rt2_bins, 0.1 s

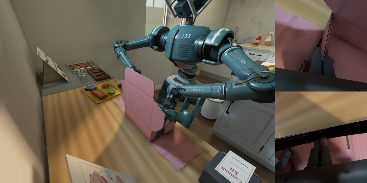R 473 56 47, 34 46 -82, -1 -87 -49, 2. L 449 234 25, 58 15 -80, 26 -97 0, 2. Base. Camera 780 526 481, -51 -71 -49, -82 57 1

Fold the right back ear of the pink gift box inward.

0 131 129 131 128 126 126 241 128 128 128 128 128 128 255 128 128 128
